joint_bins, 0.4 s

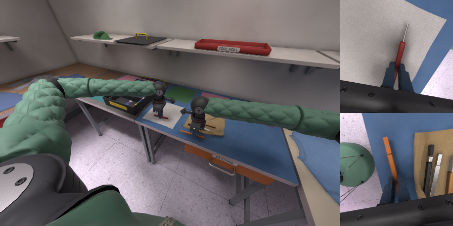R joints 84 23 -95 118 81 -86 2, 581 81 788, 0 0 -100, 100 4 0, 9. L joints 84 66 -94 120 82 -82 -30, 646 335 782, 0 0 -100, -100 -8 0, 10. Torso joints 547. Base. Camera 140 38 1315, 69 31 -66, 41 -91 0

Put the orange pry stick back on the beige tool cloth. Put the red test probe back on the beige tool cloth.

135 134 132 115 138 128 111 0 140 124 127 128 137 122 129 0 125 128 128 128
